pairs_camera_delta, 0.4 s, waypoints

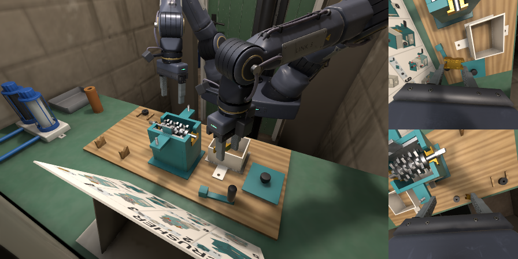R -79 -121 671, -4 85 52, -72 -39 58, 85. L 85 53 470, 2 78 63, 76 -42 50, 43. Camera 513, -2 -77 -63

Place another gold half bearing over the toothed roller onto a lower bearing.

R: position x=-20 y=+27 z=+101 rotation rx=+6.3 ry=+10.1 rz=+3.3 | L: position x=-62 y=-64 z=+41 rotation rx=+0.1 ry=-13.6 rz=-10.7 grip=-10
